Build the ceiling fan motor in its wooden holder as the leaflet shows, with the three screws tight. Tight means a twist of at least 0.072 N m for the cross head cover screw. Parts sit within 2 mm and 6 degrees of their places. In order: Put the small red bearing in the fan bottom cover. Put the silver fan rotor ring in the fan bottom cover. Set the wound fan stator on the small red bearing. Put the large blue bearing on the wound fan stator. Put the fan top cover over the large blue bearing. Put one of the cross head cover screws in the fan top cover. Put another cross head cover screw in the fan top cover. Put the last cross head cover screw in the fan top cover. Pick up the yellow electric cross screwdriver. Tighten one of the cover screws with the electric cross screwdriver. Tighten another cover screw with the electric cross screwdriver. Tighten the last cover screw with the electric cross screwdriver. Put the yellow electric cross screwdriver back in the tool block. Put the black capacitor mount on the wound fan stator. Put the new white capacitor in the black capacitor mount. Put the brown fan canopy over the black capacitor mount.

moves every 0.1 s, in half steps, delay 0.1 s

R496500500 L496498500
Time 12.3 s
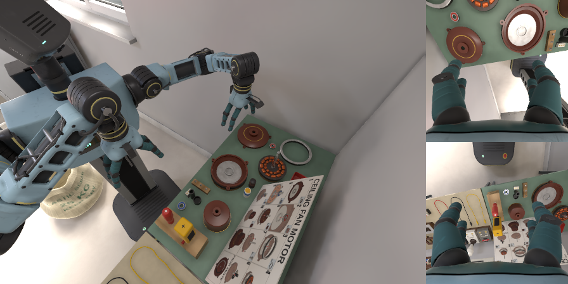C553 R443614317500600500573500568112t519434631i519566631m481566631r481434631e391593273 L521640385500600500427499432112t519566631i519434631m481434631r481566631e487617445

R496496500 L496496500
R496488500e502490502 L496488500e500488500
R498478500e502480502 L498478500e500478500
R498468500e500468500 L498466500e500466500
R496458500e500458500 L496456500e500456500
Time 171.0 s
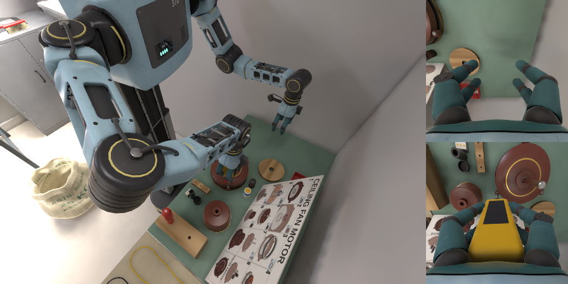C553 R510655334500600500560500580035t518474630i519525630m481525631r481476630e464565284 L569660392500600500559500580060t518538631i519461631m481462631r481538631e513612443

hold
hold
R498498502500498500500
R498496502500496500500
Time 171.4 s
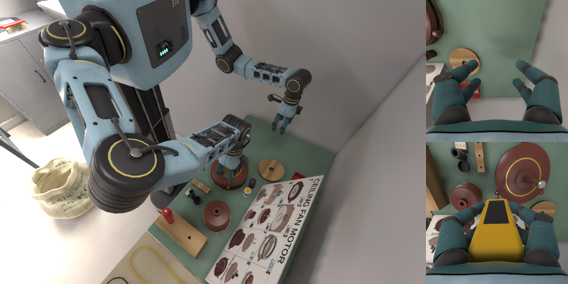C553 R510655334500600500561500580035t519474630i519525630m481525631r481476630e463565284 L569660392500600500559500580060t518538631i519461631m481462631r481538631e513612443

R498486502500496500500
R496474500
R490462490
R475458473
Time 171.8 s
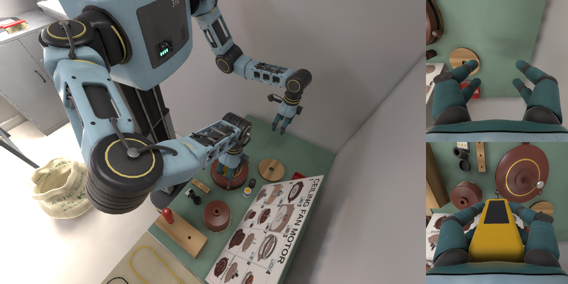C553 R510652334500600500559500581035t519474630i519526631m481525631r481476630e463564284 L569661392500600500559500580060t518538631i519461631m481462631r481538631e513612443

R455456441
R432458414
R416464394
R407472384
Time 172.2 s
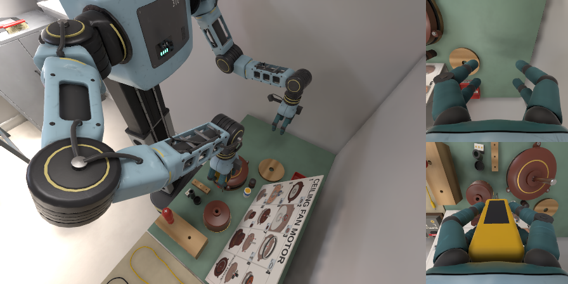C553 R502645322500600500559500581035t519474630i519526631m481525631r481476630e452559278 L569661392499600500559500580060t518538631i519461631m481462631r481538631e513612443

R405478382
R405484382498502502500
R407492384
R413502390
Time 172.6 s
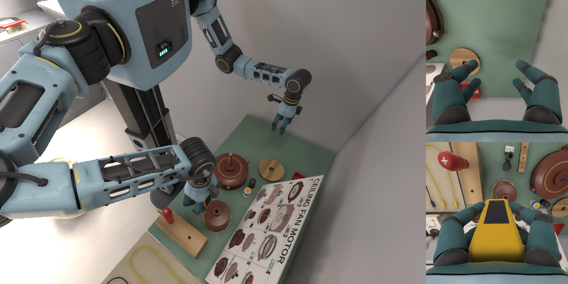C553 R486642301501600501559499581035t519474630i519526631m481525631r481476630e424556274 L569660392500600500559500580060t518538631i519461631m481462631r481538631e513612443

R430512414
R451518439498500500500
R473516469
hold
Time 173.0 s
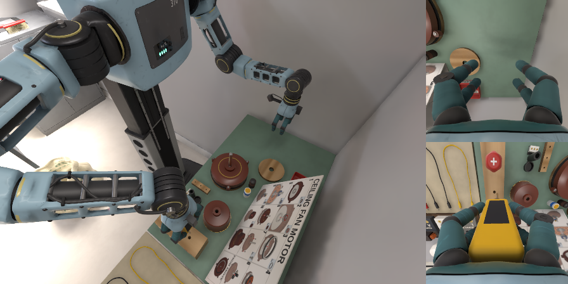C553 R474644286501600500559499580035t519474630i519526631m481525631r481476630e407554278 L569660392500600500559500580060t518538631i519461631m481462631r481538631e513612443

hold
hold
hold
hold
hold
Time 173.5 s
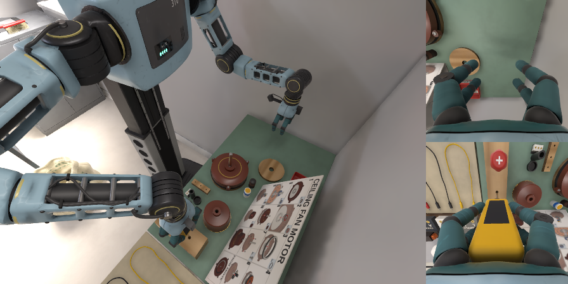C553 R474645285500600500559500580035t519474630i519526631m481525631r481476630e406554278 L569660392500600500559500580060t518538631i519461631m481462631r481538631e513612443

R500506502
R500516500500498502500
R500520500
R500518502
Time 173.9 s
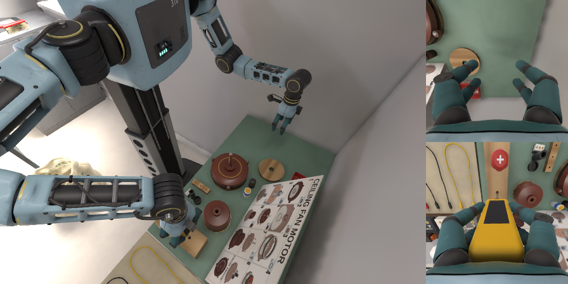C553 R474647285500600500559500581035t519474630i519526631m481525631r481476630e407555278 L569660392500600500559500580060t518538631i519461631m481462631r481538631e513612443

R498514504
R498514504
R498522504
R498532502
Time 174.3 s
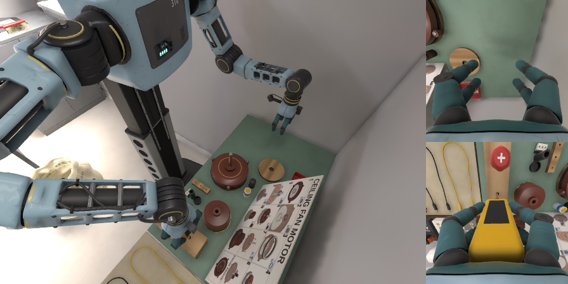C553 R474651285500600500559500581035t519474630i519526631m481525631r481476630e409555277 L569660392500600500559500580060t518538631i519461631m481462631r481538631e513612443

R498544502
R498558502t500527489m500460479r500539479
R496570500
R500552496
